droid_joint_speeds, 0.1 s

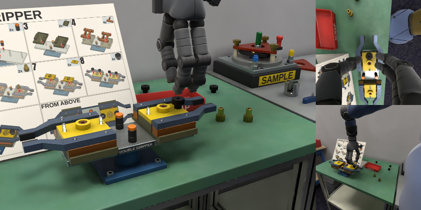R joints 129 19 -111 118 -67 29 30, 612 13 154, 0 -1 -100, -93 38 -1, 37, tips 0 -31 176, 15 29 178, -15 29 178. Torso joints 545. Camera 179 495 362, 66 -65 -38, -70 -71 0

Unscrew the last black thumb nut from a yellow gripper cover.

[-0.04, -0.01, -0.01, 0.00, 0.01, -0.05, 0.01, 0.76, 0.000, 0.020, 0.000, 0.000, -0.025, 0.000, 0.000, -0.026, -0.005, -0.001]
